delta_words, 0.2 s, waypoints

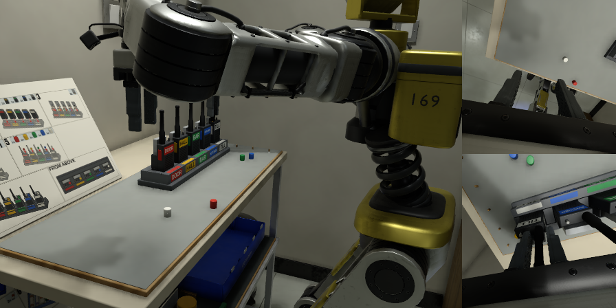R -50 226 1243, 0 100 0, -41 0 -91, 23. L -148 141 668, 0 100 0, 20 0 98, 54. Base. Camera 1180, 1 28 96, 100 -4 0

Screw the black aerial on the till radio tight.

R right 1 ccw 14 close 10 L right 0 B500500500
